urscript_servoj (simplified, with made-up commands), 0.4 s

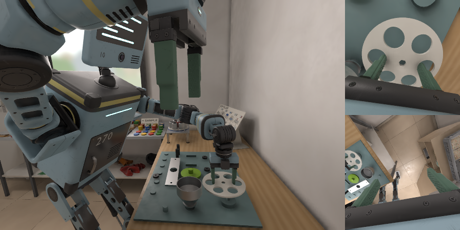R joints 155 34 -105 53 111 -114 20, 569 -348 494, 0 0 -100, 0 -100 0, 110. L joints 103 16 -84 69 -104 87 -23, 594 88 81, 1 0 -100, 97 25 1, 73. Torso joints 400. Base. Camera 645 -591 517, -36 91 -21, 93 36 -4
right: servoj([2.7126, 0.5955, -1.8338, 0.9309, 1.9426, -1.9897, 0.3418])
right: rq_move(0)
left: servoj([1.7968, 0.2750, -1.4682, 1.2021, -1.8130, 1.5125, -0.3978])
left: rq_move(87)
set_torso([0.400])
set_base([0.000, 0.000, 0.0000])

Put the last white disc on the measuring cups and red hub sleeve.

right: servoj([2.7150, 0.5945, -1.8335, 0.9291, 1.9421, -1.9916, 0.3410])
left: servoj([1.8303, 0.5889, -1.4621, 1.6035, -1.7507, 1.5655, -0.3139])
left: rq_move(107)
set_torso([0.399])
set_base([0.000, 0.000, 0.0002])
